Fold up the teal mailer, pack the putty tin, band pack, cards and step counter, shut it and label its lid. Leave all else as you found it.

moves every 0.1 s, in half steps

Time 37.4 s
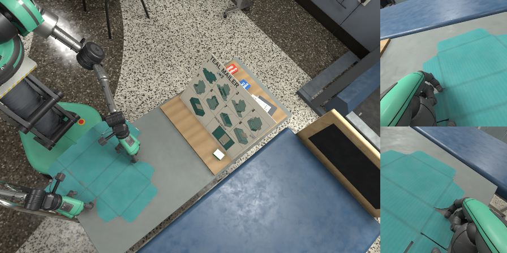C568 R418781272505594533584514447042t515508618i515586619m506544574r490540567l478539559e312736287 L458781320472594480416486553041t515492618i515415619m506456574r490460566l478461559e416734420

Re494468473
R500500500e496460469
Re497460470
Re499462472 L500502500i500498500
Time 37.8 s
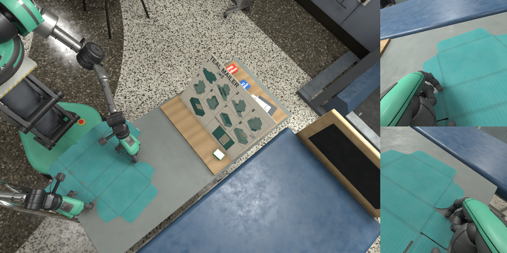C568 R418781272505594533584514447043t515508618i515586619m506544574r490540567l478539559e311729281 L458781320472594481416486553042t515492618i514414619m506456574r490460566l478461559e416734420

R500502500e501466477
Re501480489
hold
hold
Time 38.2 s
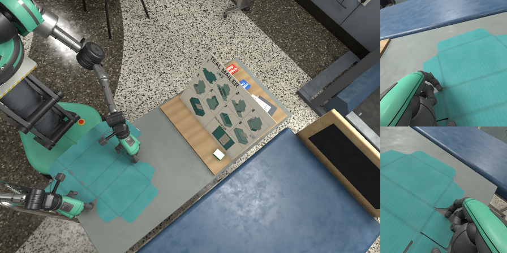C568 R418781272505594533584514447043t515508618i515587619m506544574r490540567l478539559e311724278 L458781320472594480416486553042t516492618i515413619m506456574r490460566l478461559e416734420

R500478500 L489462499499500496500t499500499i500500499
R501456501501494501500i500500501 L472430499496498487500t500496493i501505493
R507452507501476501500i500499500 L435442497493494471500t500496493i501506493
R509470513504458504500 L400480496489492458500t500496493i500506493
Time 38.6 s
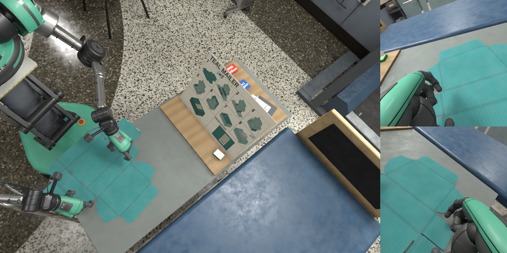C568 R419774273500594534589515458042t515508618i515586619m506544574r490540567l478539559e312722277 L449771319487596476414500550035t515488612i516419612m506456574r490460566l478461559e416735425

R513484515505448506500 L383498496487492450500t501495494i501505494
R516496515505446506500 L381502494484494447500i501504496
R516510518506446503500 L380502493484494447500t500499501i500501500e444546507
R513522518506452503500 L380502493486492448500t500494499i500506499m500500498r500500498l501499499e445542493
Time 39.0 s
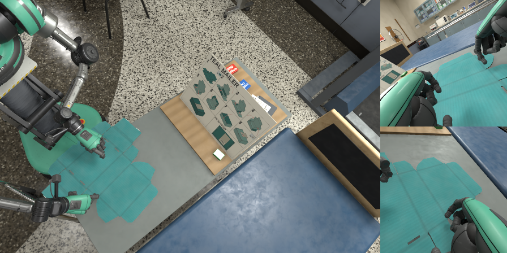C568 R421774276483592535598520496042t515508618i515586619m506544574r490540567l478539559e323721279 L426771318525591467418538543030t516484609i516423608m506456574r490460566l478461559e405746430

R509538513501470501500 L381502494486492448500t500498499i500502499m500500499r500500499l501500500e442538480
R507546507500488500500 L381504494484492450500t501494497i501506497m500500498r500500498l500500499e439532474
R501534501 L384510500485494457500t501502499i500497500m500500501r500500501l500500501e440526473
L391524507490496468500t500502500e443522479
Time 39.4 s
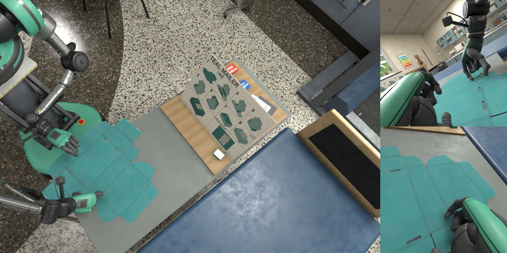C568 R423780277480592534598520505041t515508618i515584618m506544574r490540567l478539559e330723283 L403772317555573460434567533024t517480606i517426607m506456573r490460565l479461559e393753426

R496510501 L406544515495498483500e448520487
L428556516e458516495
Ri500503501 L482556492
L528544469
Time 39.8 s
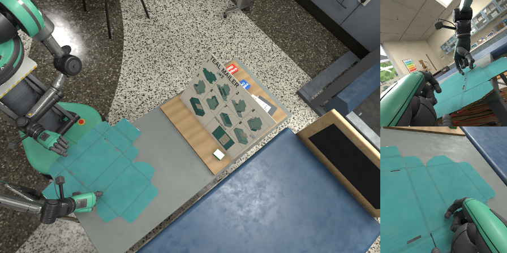C568 R423780277480592533598519505042t515508618i515585618m506544574r490540567l478539559e329723282 L393783318559570460437571532028t516483607i516423607m506456574r490460566l479461559e384756423

L537526472
Ri500503501
hold
Ri499505501 L500498500
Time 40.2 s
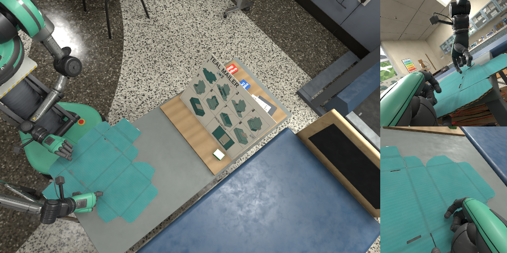C568 R423780277481592533598519505042t515508618i515584618m506544574r490540567l478539559e329723282 L396785315559570460437571532027t516482607i516423607m506456574r490460566l479461559e385755421

hold
hold
Ri499505501
L500500497
hold
Ri499506501
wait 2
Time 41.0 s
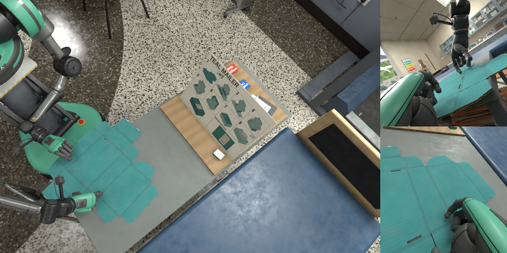C568 R423780277481592533598519505042t515508618i515585619m506544574r490540567l478539559e329723282 L396785315559570460437571532027t516482607i516423607m506456574r490460566l479461559e385755421

L501482499
Ri499506501 L501460499
L506442497
Ri499507501 L509430495e519492494
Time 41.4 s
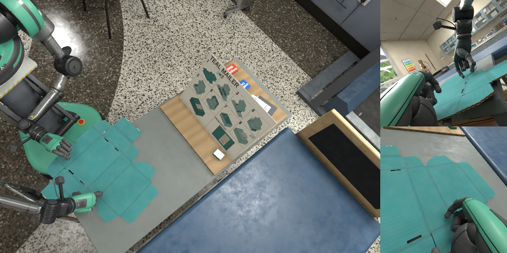C568 R423780277481592533598519505042t515508618i515585619m506544574r490540567l478539559e329723282 L396778315558570460437571532028t516483607i516423607m506456574r490460566l479461559e386755421

L516416488e522490486
L522406480e521488478
L534406472e520484471
Ri499508501 L543410464t499500499e520480466
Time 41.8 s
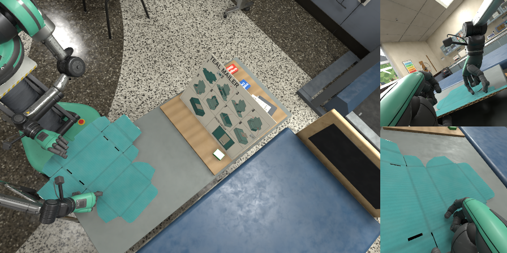C568 R423780277481592533598518505042t515508618i515585619m506544574r490540567l478539559e329723282 L401759311558570460437571532028t516483607i516423607m506456574r490460566l479461559e391752417

L552420459e520478460
L558428453t500499499e523474457
L560440453
Ri499508501 L558452453500500500500
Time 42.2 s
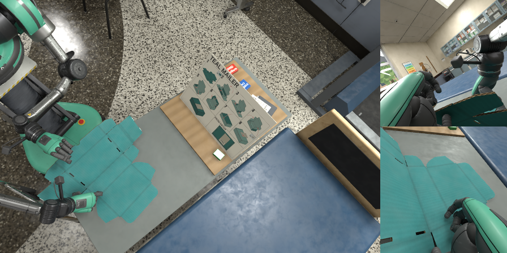C568 R423780277481592533598519505041t515509617i515585619m506544574r490540567l478539559e329723282 L412743302558571460437571532028t516483606i516423607m506456574r490460566l479461559e395747409

Ri499509501 L558464453
Rt501498501 L549472459
Rt501496501i499509500 L504498496
L457526536e493520528
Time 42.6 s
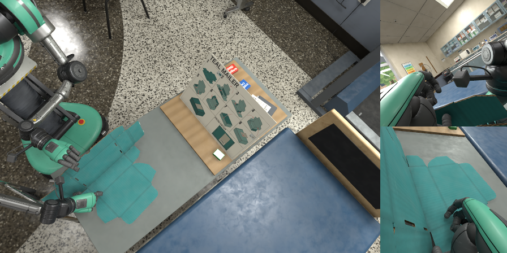C568 R423780277481592533598519505039t514510618i516585619m506544574r490540567l478539559e329723282 L420738296558571460437570532027t516482606i516423607m506456574r490460566l479461560e397744404

Rt501495500i498510500 L438544554e487528542
L439552549t501501500e482528540
L444564545e480526540
Rt501500500 L447570543
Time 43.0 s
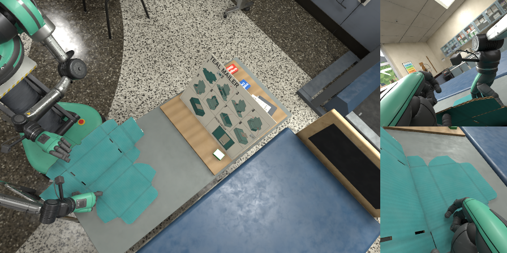C568 R422780278481592533598519505045t515506618i515586619m506544574r490540567l478539559e329723282 L407748306559570460437571532027t516482606i516423607m506456574r490460566l479461560e393749412

Rt500502500 L448566541
L450554543
L444528545
L445508547e485512525
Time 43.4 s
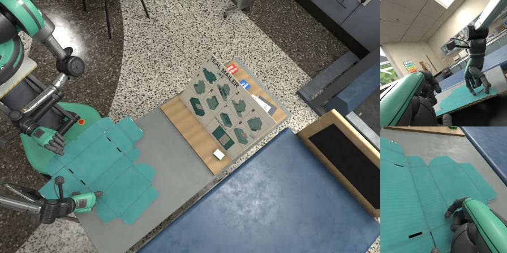C568 R422780278481592533598519505043t515508618i515586619m506544574r490540567l478539559e329723282 L395759315559570460437571532028t517483606i516423607m506456574r490460566l479461560e388754420

L465500529
hold
hold
hold
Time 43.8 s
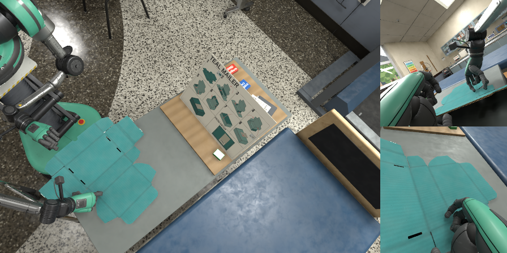C568 R422780278481592533598519505042t515508618i515586619m506544574r490540567l478539559e329723282 L391759319559570460437571532028t517483606i516423607m506456574r490460566l479461560e387755422

L501500499
hold
R499490499501502504500 L497498497503500503500t499506506i499495506
R497450494503506506500 L490496495506500513500t498510512i498489514
R494424478508520506500i500502500 L486494494509500519500t499513516i499486517
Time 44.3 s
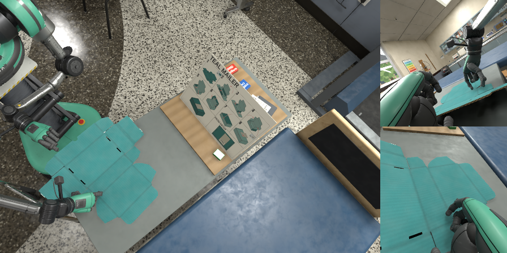C568 R422776277480592535598521503046t515508618i514594619m506544574r490540567l478539559e328722281 L390759319556574462434567534036t516488612i515418615m506456574r490460566l479461560e386755421

R482428457521540508500i501494500 L485494495509500519500t498511512i500491511
R475448442531556510500i501492500 L483494496510500518500t501508506
R472462436533564513500e464484481 L483494493512500519500t501503502i500498501
R472468436533566513500 L492508491509500516500t501502500i500498500
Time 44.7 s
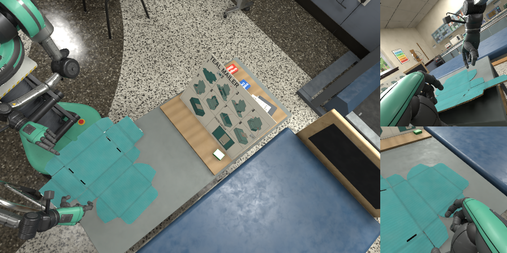C568 R418763267491582557591530472043t515508618i515587619m506544574r490540567l478539559e322718277 L386758318545583468426555539052t516499624i515408626m506456574r490460566l479461560e382755417

R472470436535566512500 L505534490
R477478451528550510500 L513552491t499501500
R488488475512524505500 L515558489e507500507
L512560492e507500507
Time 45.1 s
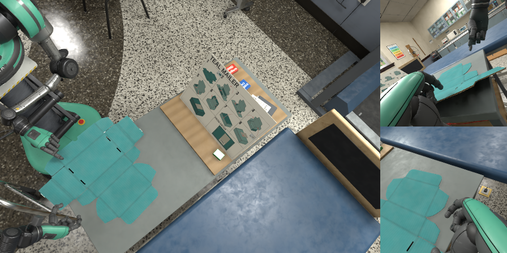C568 R414758258509569571575542449043t515508618i515586619m506544574r490540567l478539559e316717275 L388767315542585469424551539054t515500624i515406626m506456574r490460566l479461560e382756418

L507562496e500502508
R507510499508512500500 L501562499e495502510
R520524493525536501500 L500560500e495502507
R529538487538554501500 L507552493
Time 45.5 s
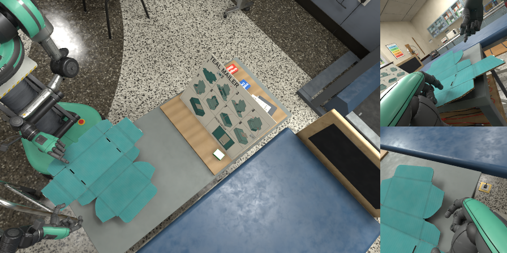C568 R416760257518563575569547444043t515508618i515586619m506544574r490540567l478539559e317718276 L389780315542585469424552539054t515500625i515406626m506456574r490460566l479461560e381756420

R532542487544558501500 L522538483
R532542487544558501500 L525528480
R533540489541558501500 L515530489
R525530491531546502500 L503524497
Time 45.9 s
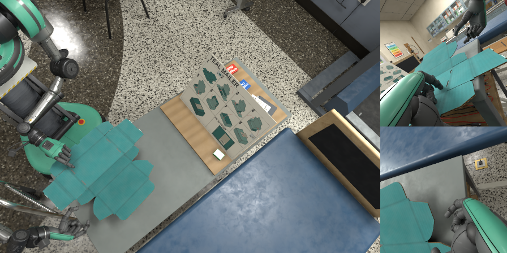C568 R425768254551538577543566439043t515508618i515586619m506544574r490540567l478539559e318724279 L393788311542585469424552539054t515500625i515405625m506456574r490460566l479461560e381756418

R511514498516524499500 L499514501
hold
R501502499500500500500 Li500505501
Li500507501
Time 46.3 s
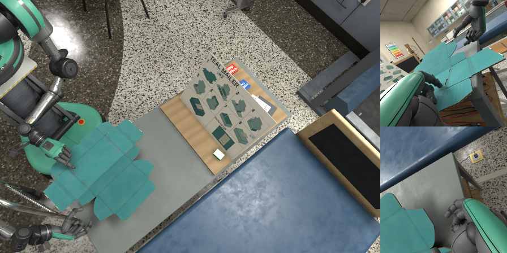C568 R426770254559533574536571439043t515508618i515586619m506544574r490540567l478539559e318726280 L392789311543585468424553539056t515500625i515401624m506456574r490460566l479461560e381756418

hold
Re498488491 Li501508502
Re495478486 Li501509502
Re495472483 Li501510502
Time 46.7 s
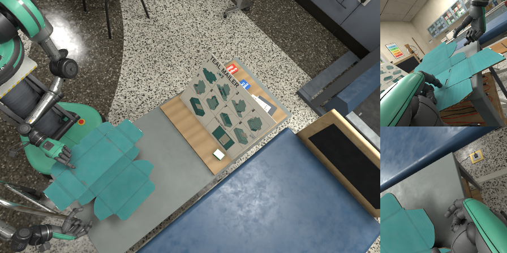C568 R427770254559533574537571439043t515508618i515586619m506544574r490540567l478539559e318723279 L392789311543585468424553539056t515500625i515402625m506456574r490460566l479461560e381756418

Re497472484 Li501511502
Re498472486
R500500500e499472487 Li501512502
Re501472486
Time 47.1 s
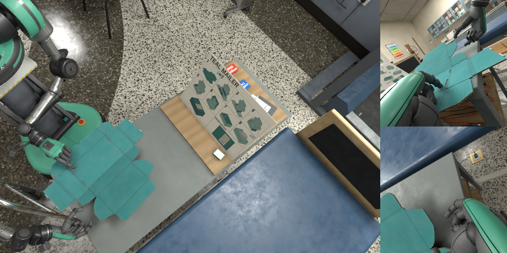C568 R427770254559533574537571439043t515508618i515586619m506544574r490540567l478539559e317717276 L393789311543584468424553539056t515500625i515403625m506456574r490460566l479461560e381756418

Li501512501
Li501513501
Re500492497
Li501513502
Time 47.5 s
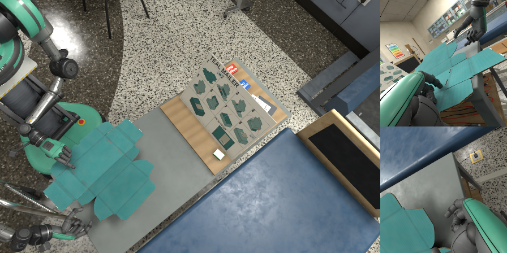C568 R427770254559533574537571439043t515508618i515586619m506544574r490540567l478539559e318715274 L393789311543584468424553539055t515500625i515404625m506456574r490460566l479461560e381756418

Li501514502
hold
R508500509
R530498533500504500500 L499514501i501515501
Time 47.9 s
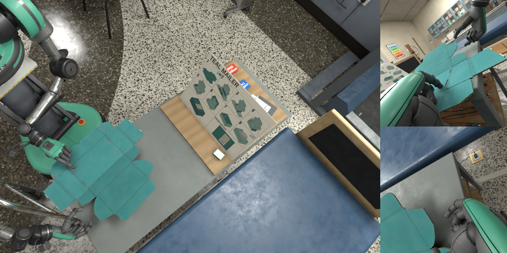C568 R427770254559533574537571439043t515508618i515586619m506544574r490540567l478539559e318714274 L393788311543584468425553539055t515500625i515404625m506456574r490460566l479461560e381756418

R550496555500508500500 L499518501
R556496565
R542492559498496491500 Li501516502
R506476540496482469500 Li501517502
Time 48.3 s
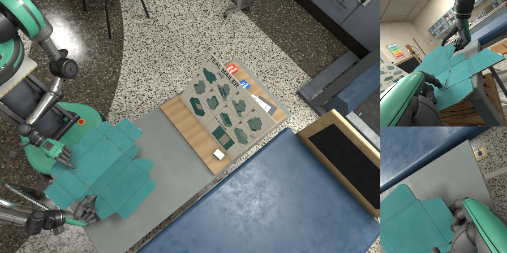C568 R437768267561532572537569438043t515508618i515586619m506544574r490540567l478539559e321715275 L393789311544584468425554538055t515500625i514404625m506456574r490460566l479461560e381756418

R472460525495472450500
R457452518494466449500m500499500 Li502518502
R455452519492464453500
R455458525495464459500 Li502519502m500501501
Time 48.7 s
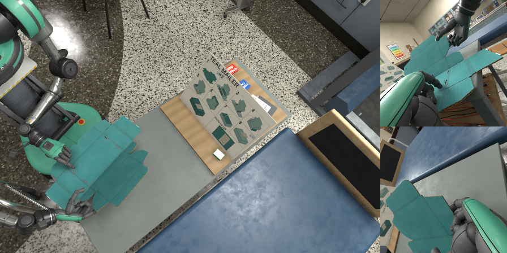C568 R429759273551517585571548448043t515508618i515588619m506543574r490540567l478539559e311723277 L393789311544584468425554538055t515500625i514403625m506456574r490460566l479461560e381756418

R453464529495462467500i501497499e481514506 Li503519502
R450472534491458478500e493496498 Li503520502
R449480536483452491500e502484493
R451490539476446500500i500496500m500501501e512478489 Li503520502
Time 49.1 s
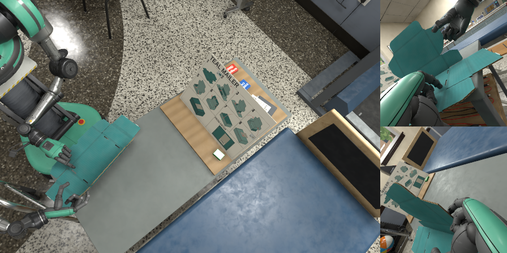C568 R418752280526517595590531470043t515508618i515588618m506543574r490540567l478539559e308723277 L393789311544584468425554538055t515500625i514404625m506457575r490460566l479461560e381756418

R460502536467444505500 Li503520502m500499499
R473514527460442506500i500496500 L500516500i503521502
R488524519457440506500
R498530515455440503500 Li503521501
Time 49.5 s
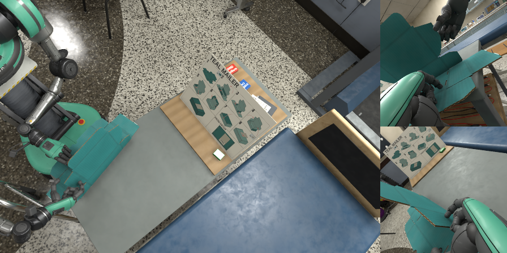C568 R410756286486543589595531500042t515508618i516585618m506544575r490540567l478539559e317718276 L393789311544584468425554538055t515500625i514405625m506456574r490460566l479461560e381756418

R505530512453440499500i499498501
R507530510455442495500i499499501 Li503521501
R507530510455442492500
R507530510452444489500i500501501e541476509
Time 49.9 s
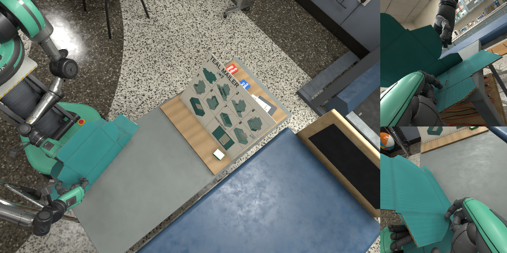C568 R409763287456569557590533530041t515508618i515583619m506544575r490540567l478539559e332714279 L393788311544584468425554538054t515500625i515406625m506456574r490460566l479461560e381756418

R504530513454448488500 Li503521501
R492536518461458487500i500502500
R486538521472470490500
R491524511487484495500i500504500
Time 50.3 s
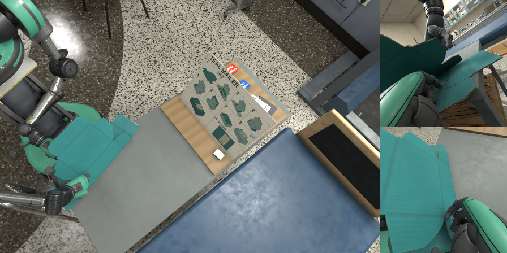C568 R409769289451585519581536546040t515508618i515581618m506544575r490540567l478539559e333712279 L393788311544584467425554538054t515500625i515406625m506456574r490460566l479461560e381756418

R494514505i500506501
R494512503500500503500i500507502
Ri500509502
Ri500510502 Li503521501
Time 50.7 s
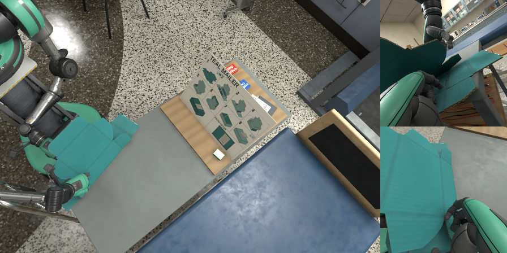C568 R409770289452586516580536547040t515507618i515581618m506544575r490540567l478539559e332712278 L393788311544584467425554538054t515500625i515406625m506456574r490460566l479461560e381756418

R496508493510510505500t500498504i501515507 L497510506t500496500i501508501
R499498466529538506500t496492506i501523506 L498492518505506506500t500494497i500503501
R500490443546562507500t499487506i501525504 L503480530503508503500t500490490i499501500
R500484435554572505500t498490503i501514500 L518484538499506496500t501488483i499500500e532500544
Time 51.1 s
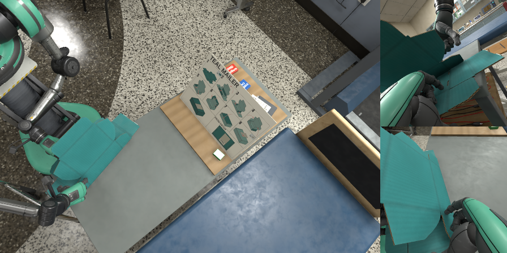C568 R409769284457579543589530533059t513499624i516602624m506544575r490540567l478539559e330714278 L393787315542585467425553541046t515493622i515408626m506456574r490460566l479461560e383756422

R500474435554572503500t503495500i501501500 L528494542496502493500t501491485e532496544
R500474438554572503500t501498500i499495502 L530500545495500491500t500497498i500503500e527494545
R500474438554572503500t502499500 L530502545493500490500t500496503i501514500m500500498r500500498l500500499
R497478440554572503500t500499500 L530504545494500487500t500498498i500502500m500500501r499500500l500501500
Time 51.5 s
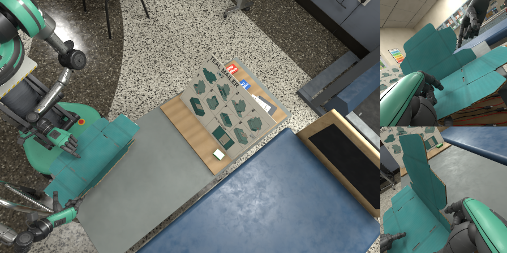C568 R410762272491552585596526494064t515493625i516601625m506544575r490540567l478539559e322718277 L399786324547580464430559539036t516485612i515411626m506456573r490460566l479461559e389755432

R494480446550568501500i499499500e431518492 L530504543494500487500i500504492m500500501r500500501l500500501
R487480455537556496500 L530504543493500490500i500505483r500500501l500500501
R479482473513530494500 L532502544493500490500t500500498i501509483
R471490507475488490500 L532502544495500488500t500497499i500505497
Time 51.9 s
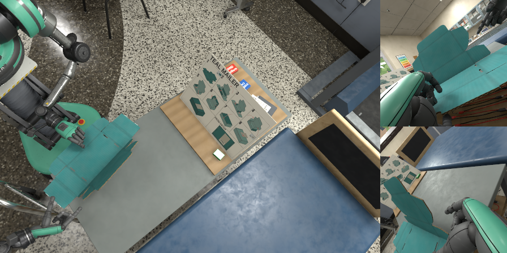C568 R409757263527529592589529465063t515493625i515600625m506544575r490540567l478539559e308720276 L406786333554574460435567536029t516483607i516421611m506456574r490460566l478461560e393753441

R467498535447456489500 L526502538493500490500t501490498i501507504m500500497r500500497l501500498
R465504545435444488500 L516502521t500501500i500502498m500501500r500500499l501500500
R465504548434440490500 Lt500498499i500503495m500500499l500500499
R464506549434440490500 Lt500495499i501506494m500500498r500499498l500500498
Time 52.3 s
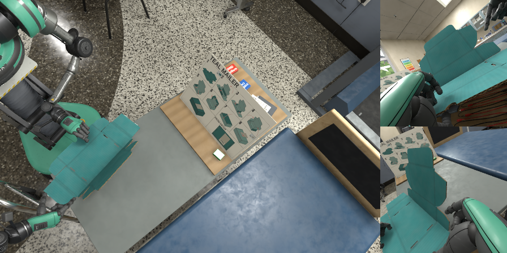C568 R401758271499566575599511491064t515493625i515600625m506544575r490540567l478539559e303716273 L410786338557570457438571534023t516479606i516426610m506457573r490460565l479461559e395751446

R470508554435440488500 Lt500502500i500499498m500500501r500500501l500500501
R488514565437442484500e488480492 L499500501t500505501i500497499l500500501
R510522574444444480500
R537528580454450476500
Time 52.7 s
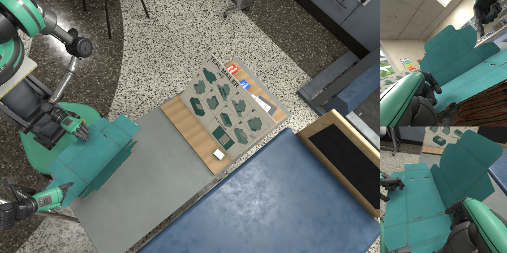C568 R397763283484593533595505530064t515493625i515600625m506544575r490540567l478539559e301712272 L410786338557570458438571534025t516481606i516425608m506457574r490460566l478461559e394752446

R557532584460456474500
R562534584463458474500
R561534585465458473500
R561534585465458473500 L500500500
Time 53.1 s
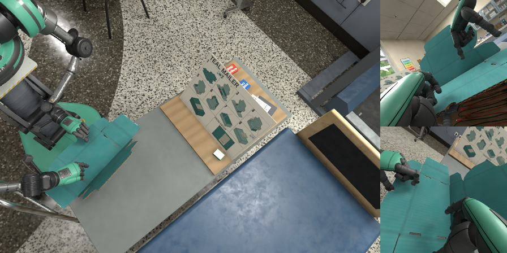C568 R411771299497600502581502558064t515493625i515600625m506544575r490540567l478539559e311718275 L410786338557570458438571534026t516482606i516424608m506457574r490460566l478461559e394752446

R552538572471464477500
R529540538484480488500e526516514
R507544510e507510507
R499544499m500500499
